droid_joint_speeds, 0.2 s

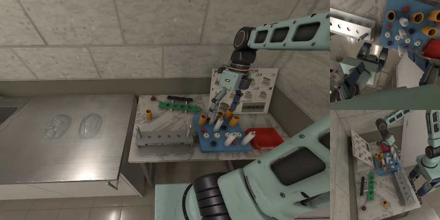R joints 85 26 80 107 -22 86 -27, 338 -131 247, -29 7 -96, 46 -86 -21, 138. Torso joints 411. Base. Camera -1 132 647, 68 -2 -74, -3 -100 0

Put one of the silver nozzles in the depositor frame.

[0.55, 0.34, 0.88, 0.39, -0.33, -0.14, 0.00, 0.00, 0.006, 0.000, 0.000, 0.00]
